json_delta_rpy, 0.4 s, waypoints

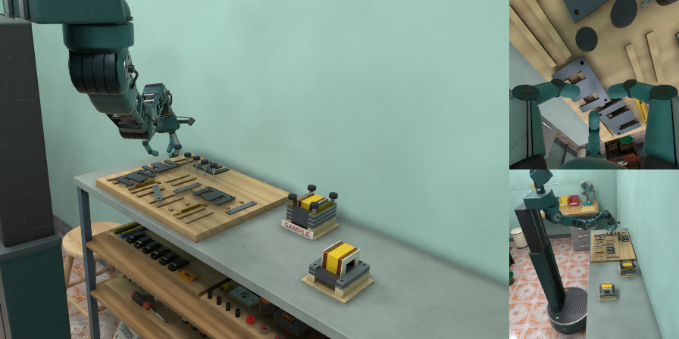R 485 464 82, 0 0 -100, -79 -61 0, 46, tips 0 -32 137, 27 16 137, -27 16 137. Base. Camera -315 -943 665, 61 71 -36, 77 -64 5

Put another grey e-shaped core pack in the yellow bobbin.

{"arm": {"position": {"x": -0.2, "y": 0.2, "z": -49.7}, "thumb": {"thumb_x": 0.0, "thumb_y": -0.2, "thumb_z": 0.1}, "index": {"index_x": 0.1, "index_y": 0.5, "index_z": 0.1}, "middle": {"middle_x": 0.0, "middle_y": 0.4, "middle_z": 0.1}}}
